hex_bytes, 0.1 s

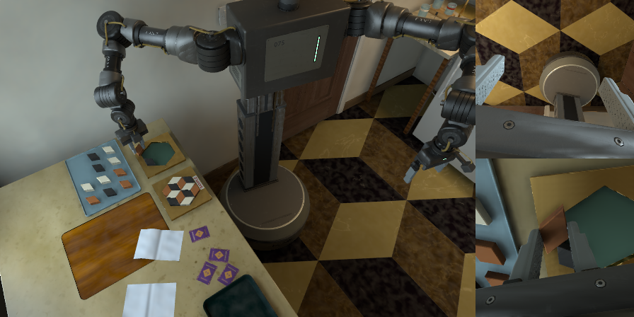R -427 1052 855, 0 100 0, 77 0 63, 29. L 581 903 611, 0 100 0, -94 0 -34, 110. Base. Camera 1108, -2 80 60, 100 2 0

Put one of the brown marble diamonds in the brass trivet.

7E884A8137F780086AD4F800800800800800800000800800800
